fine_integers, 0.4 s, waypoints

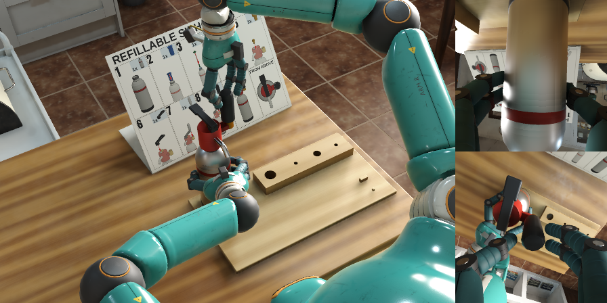R 530 -272 1147, -1 -1 -100, 15 -99 1, 34, tips 0 -26 145, 12 25 147, -12 25 146. L 537 -232 959, 74 -50 -44, 56 83 -1, 64, tips 0 45 145, 12 -36 147, -12 -36 147. Base. Camera -118 390 1916, 50 -50 -71, -75 -66 -6
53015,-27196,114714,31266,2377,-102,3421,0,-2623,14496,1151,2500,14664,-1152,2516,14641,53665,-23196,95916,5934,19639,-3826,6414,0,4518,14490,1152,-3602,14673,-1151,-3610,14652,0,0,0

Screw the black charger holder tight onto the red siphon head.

52868,-27251,114734,26798,16338,-132,3392,0,-2634,14493,1152,2541,14657,-1151,2440,14636,53701,-23154,95949,5909,19640,-3851,4913,0,736,13526,1152,-506,13781,-1152,-594,13867,-18,10,0
